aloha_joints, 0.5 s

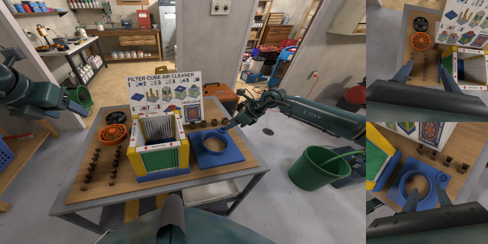R joints 70 60 -75 96 -92 59 -16, 539 -250 148, 34 39 -86, 75 -66 -1, 43. L joints 116 77 -94 129 -97 83 53, 428 299 324, 53 -2 -85, 0 -100 2, 70. Torso joints 413. Base. Head -4 41. Camera 113 -5 549, 75 -5 -66, -7 -100 0
[2.024, 1.343, -1.633, 2.251, -1.686, 1.445, 0.919, 0.63, 1.229, 1.047, -1.312, 1.683, -1.599, 1.030, -0.273, 0.39, 0.413, 0.000, 0.000, 0.000, -0.067, 0.720]

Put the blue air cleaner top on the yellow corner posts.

[2.032, 1.411, -1.612, 2.243, -1.663, 1.450, 0.833, 0.63, 1.165, 0.905, -1.317, 1.463, -1.514, 1.017, -0.584, 0.27, 0.413, 0.000, 0.000, 0.000, -0.067, 0.720]
